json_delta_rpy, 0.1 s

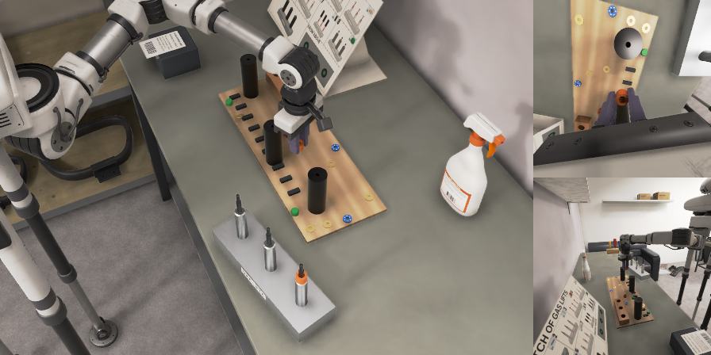R 736 -111 156, 0 1 -100, -91 -42 0, 20. Base. Camera 318 -953 1209, 23 58 -78, 91 -42 -4

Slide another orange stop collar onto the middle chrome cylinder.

{"arm": {"position": {"x": -14.5, "y": -16.4, "z": 9.7}, "grip": 0.00}}
